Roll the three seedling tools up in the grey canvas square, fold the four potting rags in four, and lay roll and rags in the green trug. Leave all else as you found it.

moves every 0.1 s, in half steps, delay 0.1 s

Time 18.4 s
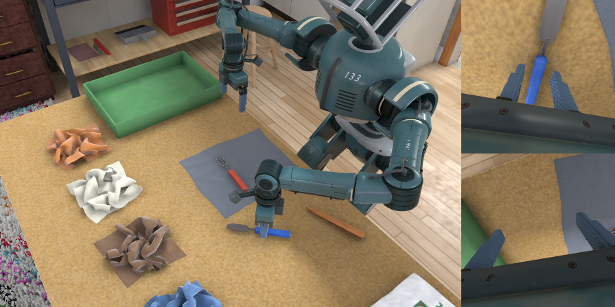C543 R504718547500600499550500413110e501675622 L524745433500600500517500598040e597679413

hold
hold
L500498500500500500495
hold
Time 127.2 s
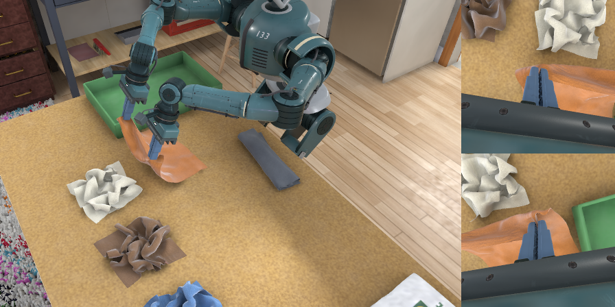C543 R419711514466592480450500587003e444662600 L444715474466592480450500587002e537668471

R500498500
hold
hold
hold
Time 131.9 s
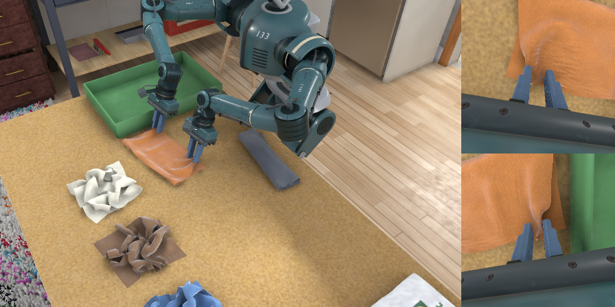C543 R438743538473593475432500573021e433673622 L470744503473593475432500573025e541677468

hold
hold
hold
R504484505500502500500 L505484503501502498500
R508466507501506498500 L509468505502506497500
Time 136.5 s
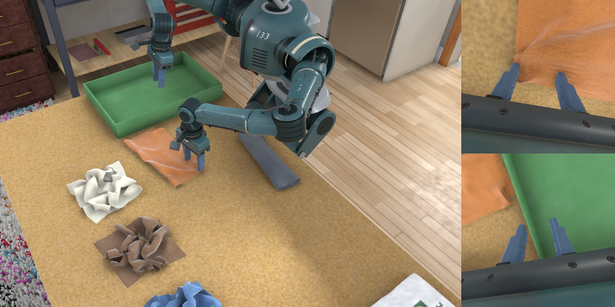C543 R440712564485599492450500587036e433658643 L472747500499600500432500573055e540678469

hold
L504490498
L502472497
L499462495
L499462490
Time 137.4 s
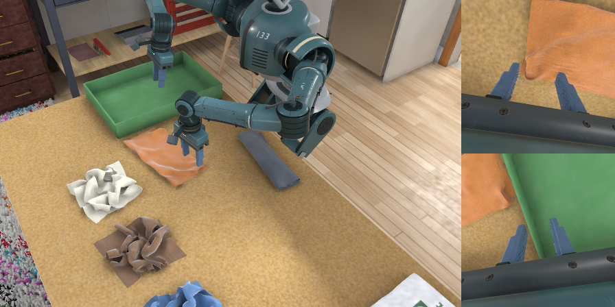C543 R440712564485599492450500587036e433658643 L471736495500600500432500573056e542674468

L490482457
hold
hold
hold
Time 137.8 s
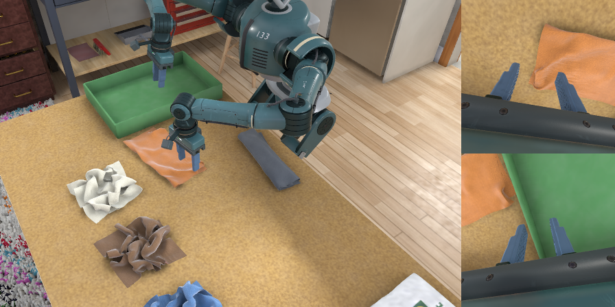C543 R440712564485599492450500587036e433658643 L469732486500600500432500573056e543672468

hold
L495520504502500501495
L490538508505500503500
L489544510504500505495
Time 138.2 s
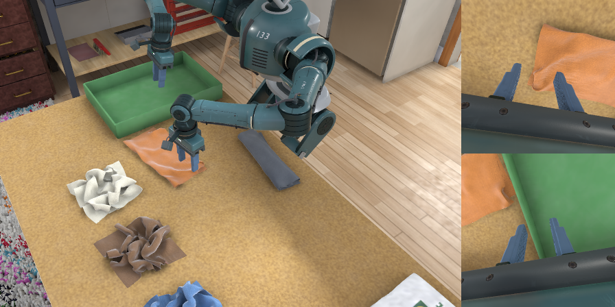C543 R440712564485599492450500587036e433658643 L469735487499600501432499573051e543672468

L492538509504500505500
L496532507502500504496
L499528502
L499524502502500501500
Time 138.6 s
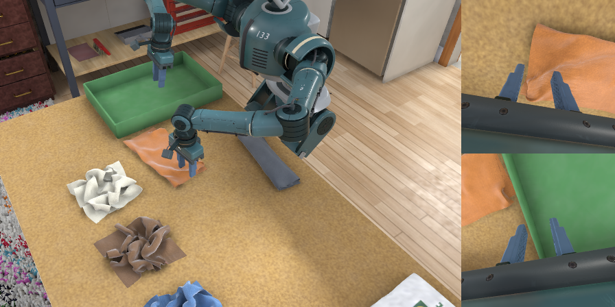C543 R440712564485599492450500587036e433658643 L467743488497600503432495573042e542677468

L499520502
L499518502
L500512500
L500506500
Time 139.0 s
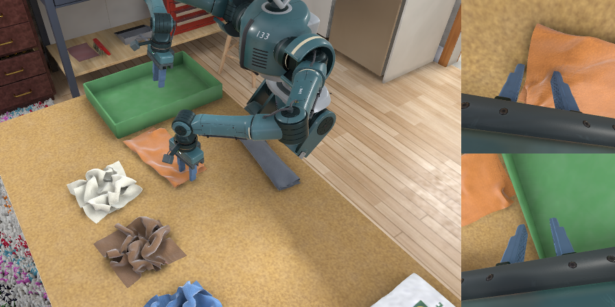C543 R440712564485599492450500587036e433658643 L467747488496600504432495573042e541679468

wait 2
L499504502500500500497
L496504502
hold
L494504506502500501497
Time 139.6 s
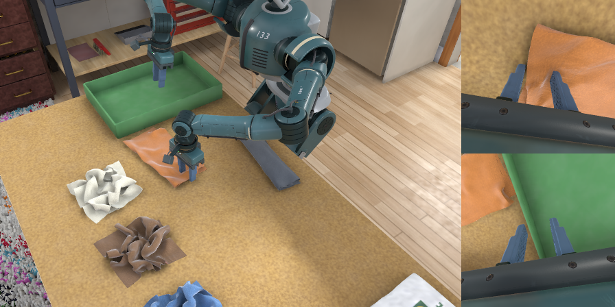C543 R440712564485598492450500587036e433658643 L467748488497600503432495573039e541679468

L493504508
L494504506502500501497
L493504508
L493504508500502500497
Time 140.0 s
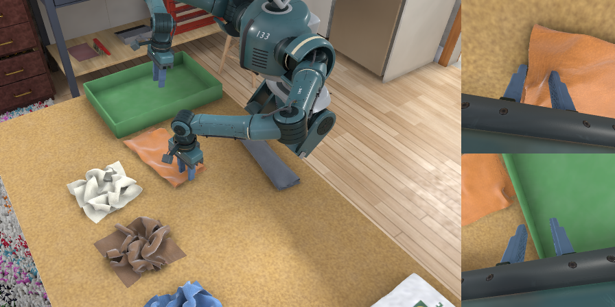C543 R440712564485599492450500587036e433658643 L466748489497600503431495573034e540679469

hold
L497504505502500501497
L497504505
L497504505500500500497
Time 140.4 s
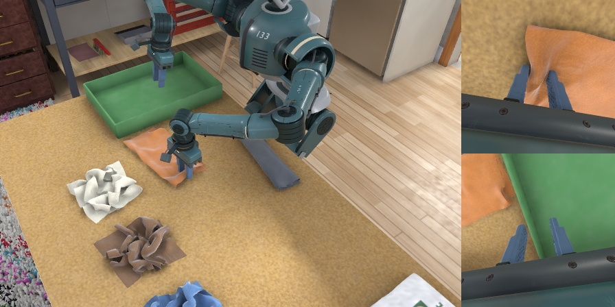C543 R440712564485599492450500587036e433658643 L465748490496600503432495573028e539679469

L496504507
L497504505501500498497
L495504504
L497504505500500500497
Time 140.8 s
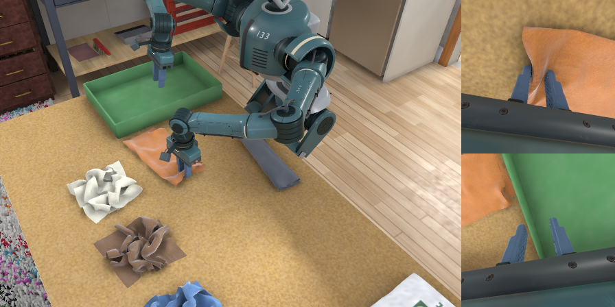C543 R440712564485599492450500587036e433658643 L465748491497600503432495573022e538679469

L498504503
L499504502500500500497
hold
L500504500501500498497
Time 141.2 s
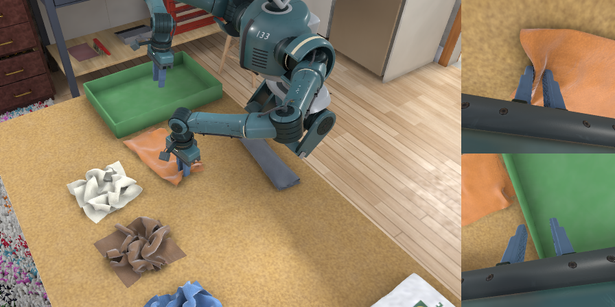C543 R440712564485599492450500587036e433658643 L464748492496600503432495573015e538679470

hold
L503504499500500500497
hold
L501504498500500500497
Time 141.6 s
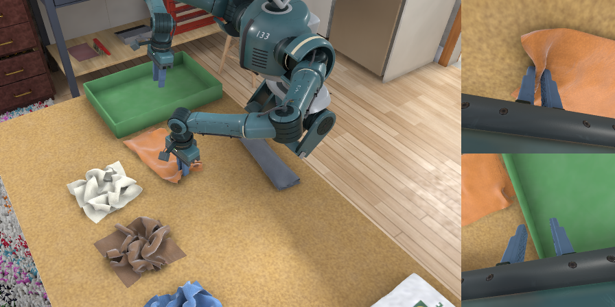C543 R440712564485599492450500587036e433658643 L464747492496600504432495573010e538679470

hold
hold
L500504500501500498497
hold
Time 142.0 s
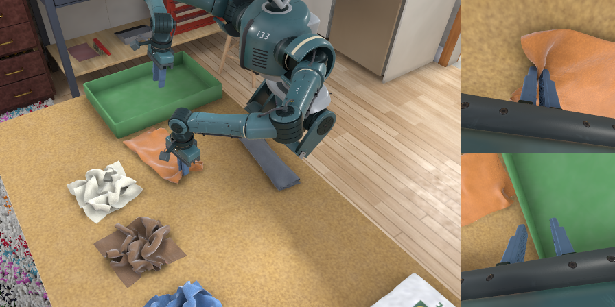C543 R440712564485599492450500587036e433658643 L464747491496600504432494573006e538679469

hold
hold
L498484503
L496462507500500500506
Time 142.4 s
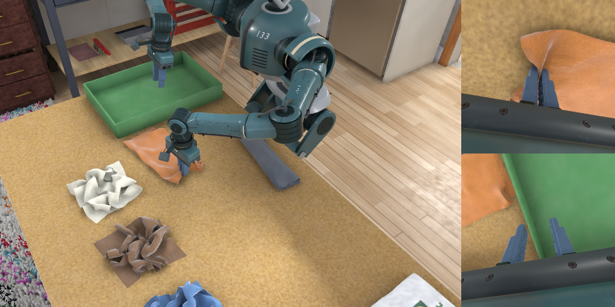C543 R440712564485599492450500587036e433658643 L464746492497600504432495573004e538679470

L492452509
L491454511
L488456512498500499500
L486458513497500498500
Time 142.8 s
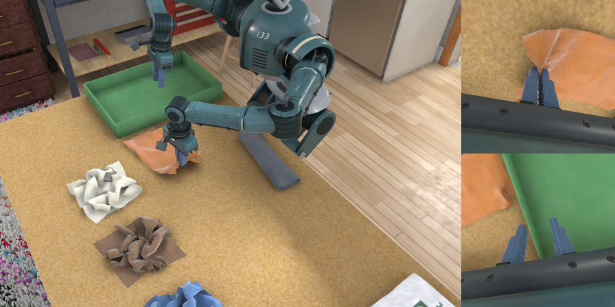C543 R440712564485599492450500587036e433658643 L462736494497600504432495573004e536675470

L482460519498500496500
L478462522498500496500
L476466525495500497500
L475472527495500497500
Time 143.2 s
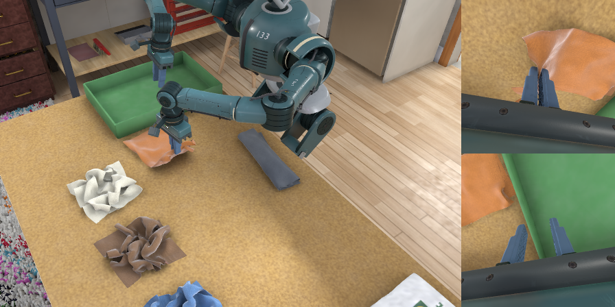C543 R440712564485599492450500587036e433658643 L458728499499600501432499573004e530671474

L475476527495500497500e463478524
L474480529496500495500
L471482529496500495500
L470486531495500497500
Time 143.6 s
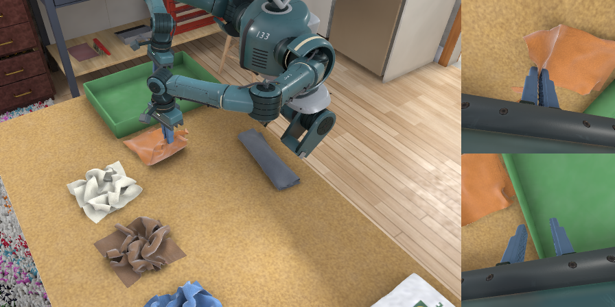C543 R440712564485599492450500587036e433658643 L452724504502600498432503573004e524667478

L467488532495500497500
L467490532497500498500
L481496521
L494500506498500499500
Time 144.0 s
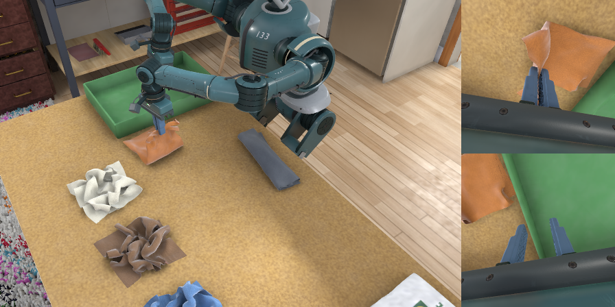C543 R440712564485599492450500587036e433658643 L446721511504600495432507573004e515666485

L500500500
L500500500
hold
hold
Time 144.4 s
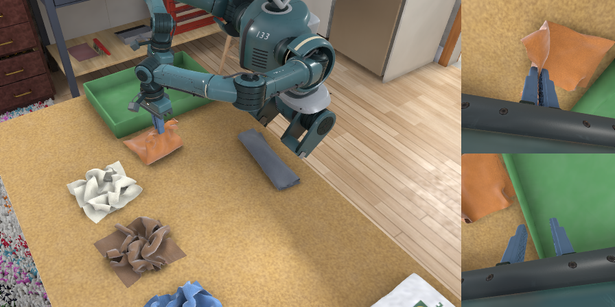C543 R440712564485599492450500587036e433658643 L446721511505600495432507573004e513666486

hold
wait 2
R493498524 L485502514496500495500
R486496547 L470506531491500492500
R483496557 L465510540488502488500
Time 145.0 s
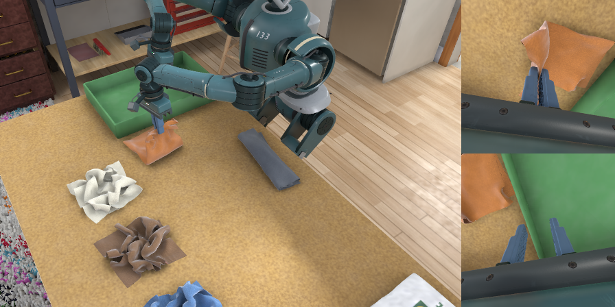C543 R439712568485599492450500587036e433658648 L444722513507600493432510573004e509666491

R485496556 L466514534487500490500
R487494555 L468518530489500491500
R486494556 L469520533489500491500
R485494556e515504557 L471526529489500491500
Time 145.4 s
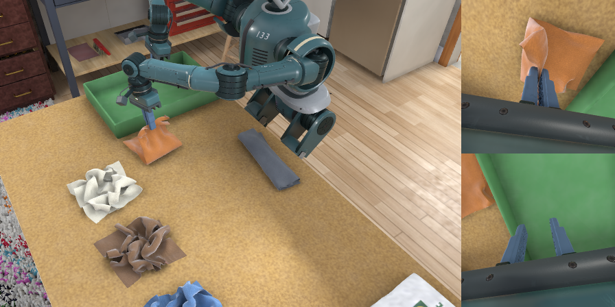C543 R436711580485598491450500587036e435660661 L436725521515598484433521571004e498668505

R488494556e517506558 L472532528491500492500
R489496554e518510557 L473536526492500493500
R489498551e518512552 L474538524492500493500
R490500550e520510549 L477542524494500494500
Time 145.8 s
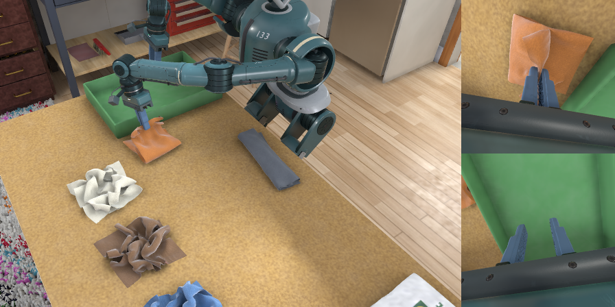C543 R433710591485598491450500587036e438662671 L431731527520596479435529570004e492672516

R492500546e520510542 L478542522495502497500
R495500527e512510528 L486528512
L495508504497500501500
hold
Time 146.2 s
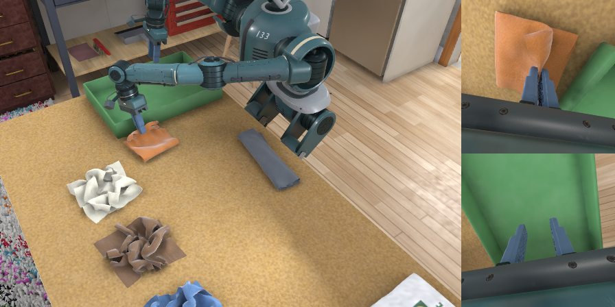C543 R431710600485598491450500587036e442664679 L427739531523594475436534569004e488680530

hold
L500500500
hold
L498500503502500501500
L493500508505500503500
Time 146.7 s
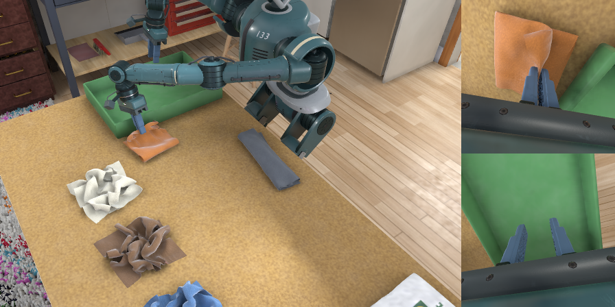C543 R431710600485598492450500587036e442664679 L427739531523594475436534569004e488680531

L492500509505500503500
hold
hold
hold
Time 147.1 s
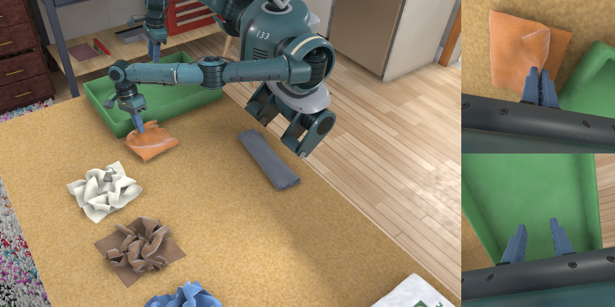C543 R431710600485598492450500587036e441664679 L426739533521595477435531570004e488680531

L501500498500500500532
hold
hold
hold
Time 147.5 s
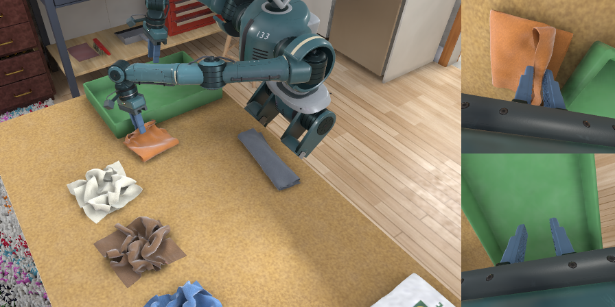C543 R431710600485598492450500587036e441664679 L426739532521595477435531570020e488680531

hold
hold
hold
hold
L499482502502500504500
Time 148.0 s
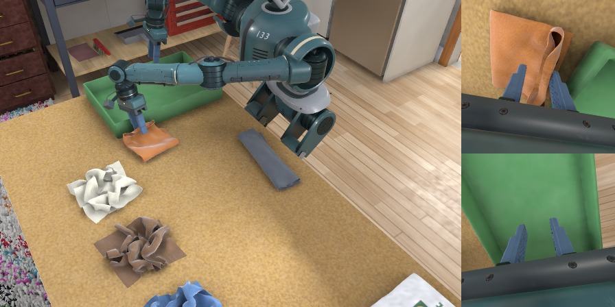C543 R431710600485598492450500587036e441664679 L426739532521595477435531570036e488680531

L498462503506500506500
L499454502509500508500
L500456500511500509500
L503458495514500513500
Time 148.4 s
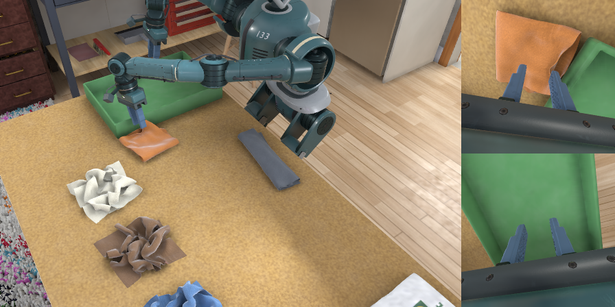C543 R431710600485598492450500587036e441664679 L426732533517597482434525571036e489675526

L506462494515500514500
L505476496
L503492499503500502500
hold
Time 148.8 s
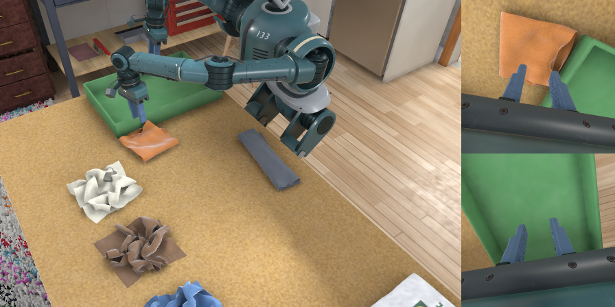C543 R431710600485598492450500587036e441664679 L427725532510599490433514573036e493669514

hold
hold
B500503500
B500508500
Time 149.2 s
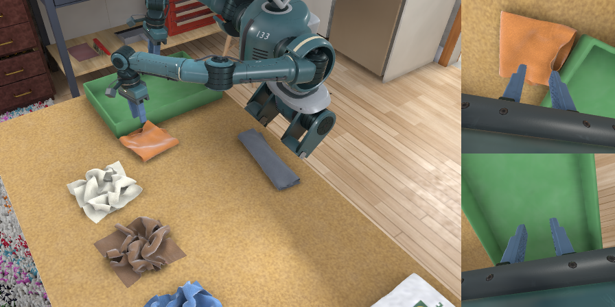C543 R431710600485598492450500587036e441664679 L427725532510599490433514573036e493669514

B500514500
B500520500
B499525500
B499528500
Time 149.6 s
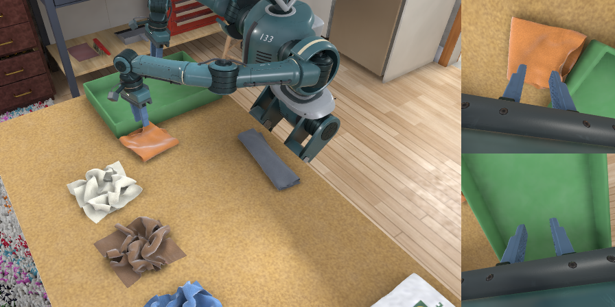C543 R435710592485598492450500587036e446664672 L431725525510599490433514573036e498669507

L500500500 B499531500
B500534500
B500536500
B500536500
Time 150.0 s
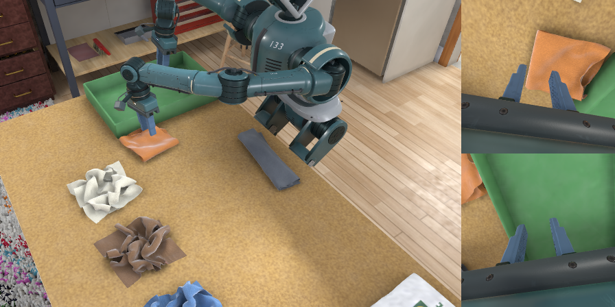C543 R443710580485598492450500587036e453664659 L438725512510599490433514573036e505669495

B499535500
B499533500
B499531500
B500528500
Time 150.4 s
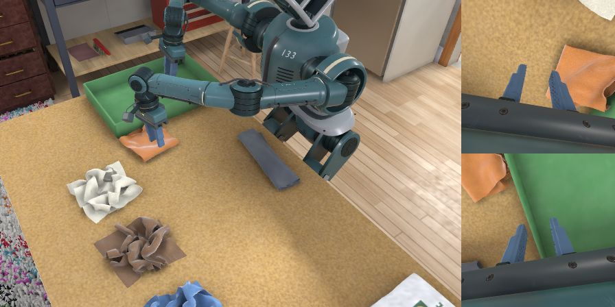C543 R451709567485598492450500587036e461664647 L446725500510599490433514573036e513669482

B500524500
B500519500
B499514500
B500508500
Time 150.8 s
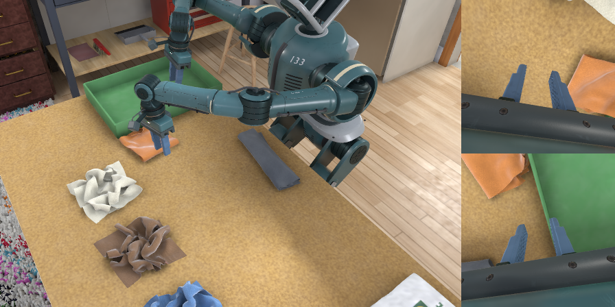C543 R455709560485598492450499587036e466664639 L451725492510599490433514573036e517669475

hold
hold
hold
hold
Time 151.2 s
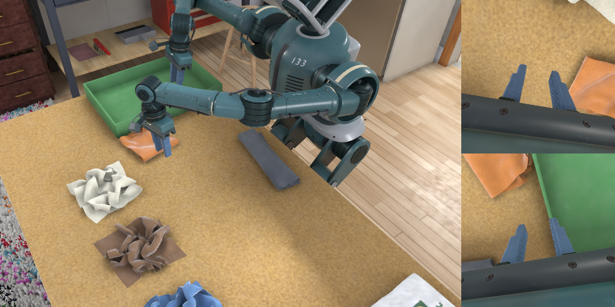C543 R455709559485598492450500587036e466664639 L451725492510599490433514573036e518669474

hold
hold
R475502471499498502500 L493498484499510506500
R451506441499494502500 L485498466497518512500
R443510427499494502500 L482500459495520516500
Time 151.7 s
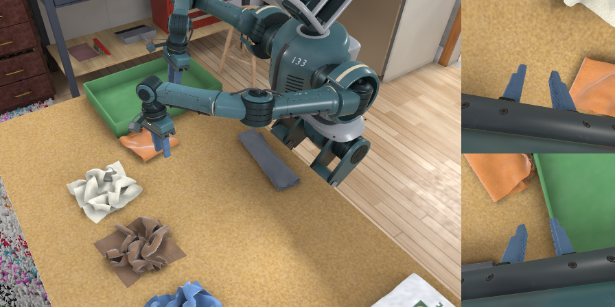C543 R450710553484598491448500586036e463663633 L449725488504599488437512577036e519669471

R442512429499494502500 L482500464495522516500
R443514432496494502500 L483498467495522516500
R444516430496492502500e482500436 L483498467496522514500
R444516430498492503500e486496434 L483500469496520514500
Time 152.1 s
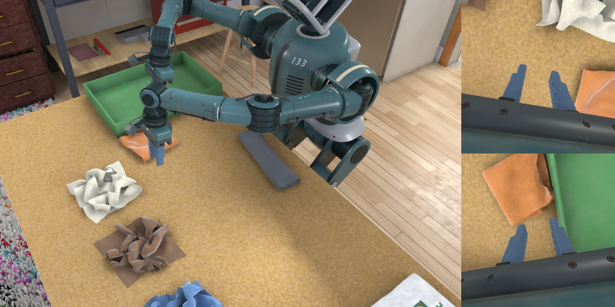C543 R440713540484598489445500584036e459664622 L446725481492599485448508585036e522668466

R445518431498494503500 L483500474496520514500
R448520430497496505500 L483502474499520513500
R446522429494494506500 L482504475500518512500
R446526429494494506500 L482508475500518512500
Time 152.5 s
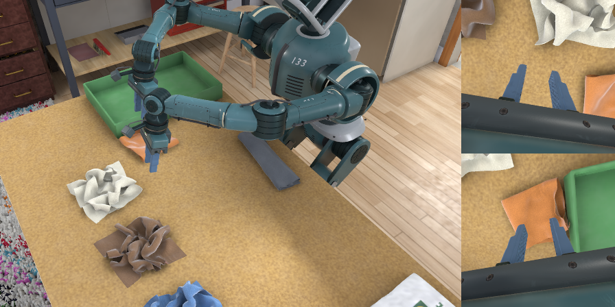C543 R428717525482598487441500581036e456664607 L442725475480597486461505592036e525668460

R447528432496494507500 L483510478500518512500
R448532430496494507500 L483512481500518512500
R451534430494496506500 L483512481500518512500
R450536431494496506500 L482516483503518511500
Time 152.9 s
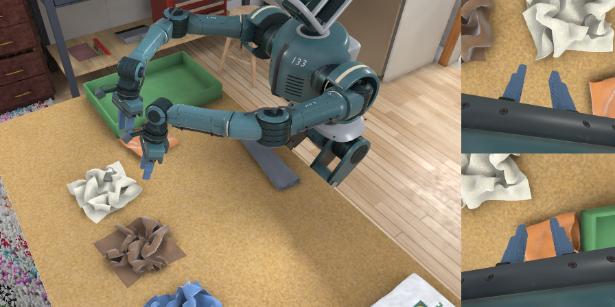C543 R415724508479596483438500578036e456670587 L438727470468594490475502597036e528672455

R454534436496494507500 L484516484501518510500
R473522459497496505500 L491510492500510507500
R490508485 L497502498
hold
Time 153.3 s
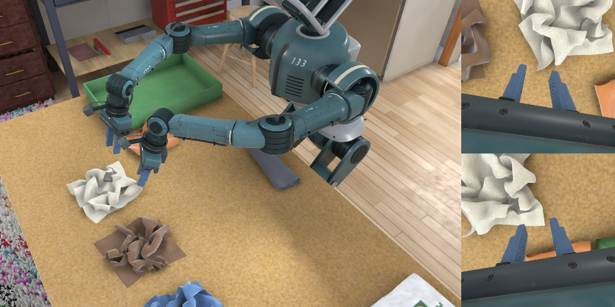C543 R409729499477595481436500577036e458675575 L435730468463593494483500598036e529674453

hold
R497498505 L501504503493512496495
R494496510 L500506504486524492500
R494496515 L499506506484526491496
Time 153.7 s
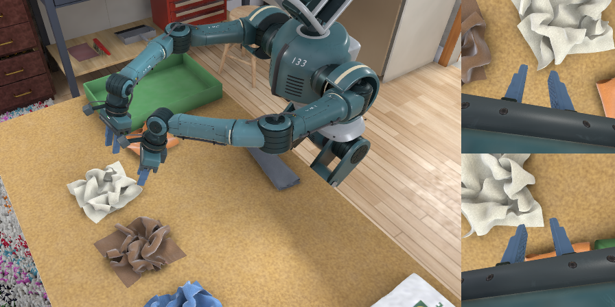C543 R408729500476595480436500577036e458675577 L435730468465593492491505599031e528674455

R495498513 L500506504484526491500
R495498513 L500506504484526491500
R493498512 L497506505484528491500
R492498514 L497506505483528493500
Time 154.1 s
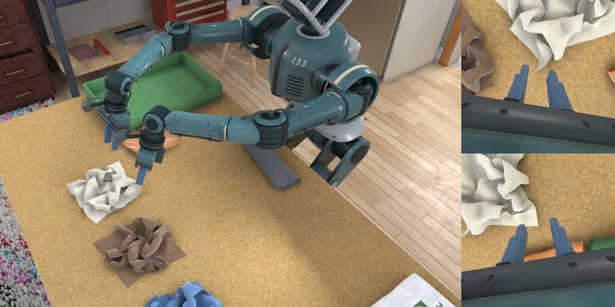C543 R407728503476595480436500577036e457674579 L435732470469594488512517598028e525674459

R495498513 L500508504483526493500
R495498513 L500506504484526491500
R493498512 L498506503484526491500
R493498512 L497506505484526491500
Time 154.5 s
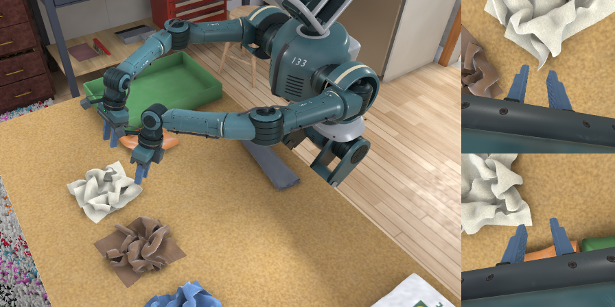C543 R406728506476595480436500577036e457674582 L435733471472594482533527591028e523674462

R495498513 L500506504484526491500
R495498513 L500506504483526490500
R493498512 L498506503483526493500
R493498512 L497506505484526491500
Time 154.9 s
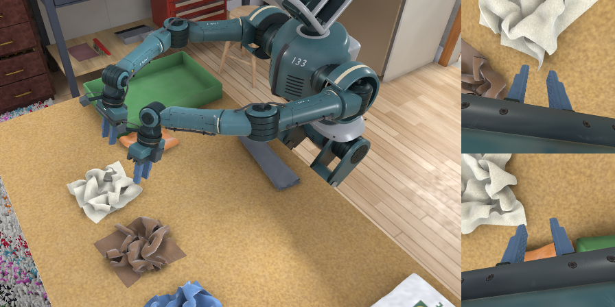C543 R404727508476595480436500577036e456674583 L435734471475594476550534580028e521674465

R495498513 L498506503486524492500
L499504502491516495500
hold
hold
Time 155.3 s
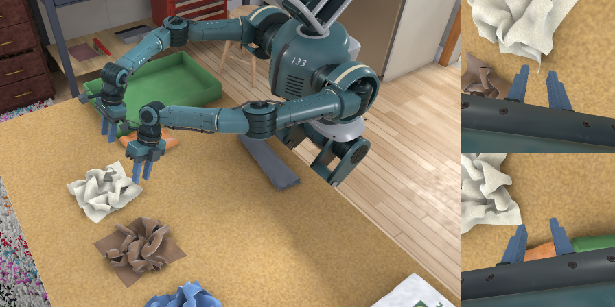C543 R404727510476595480436500577036e456674585 L434735472475593472563537569028e520674467

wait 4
L501500503
hold
hold
hold
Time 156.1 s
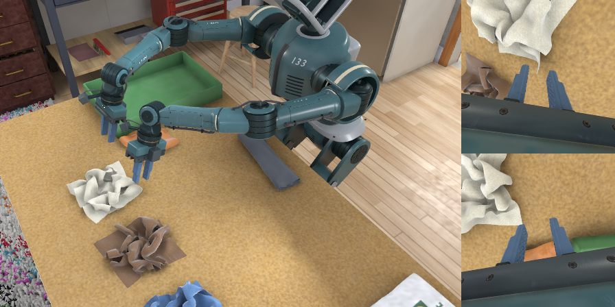C543 R404727510476595480436500577036e456674585 L434735472475593473562537569028e520674467

L498508496
L494518494
L492524493
L492522493
L495522493
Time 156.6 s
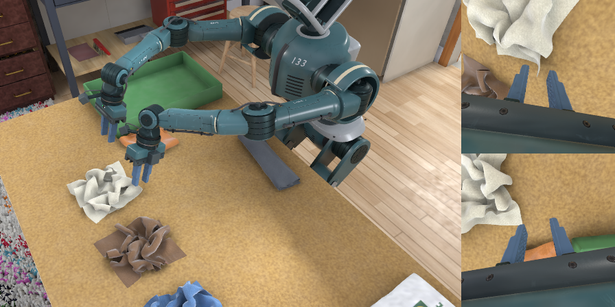C543 R404727510476595480436500577036e456674585 L433738471475593473562537569028e520676468

L495522493
L492522493
L494520494
L498512496
